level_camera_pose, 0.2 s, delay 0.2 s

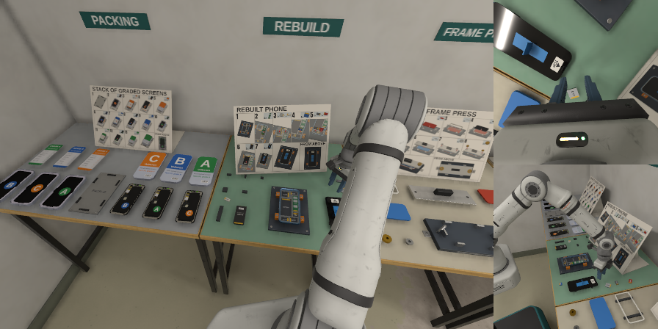R 362 692 602, -6 100 -4, -53 0 85, 34. Base. Camera 739, 0 69 73, 100 0 0
R590673401494600496447500585034 B500500500

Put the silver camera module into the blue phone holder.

R604676406494600493429500570034
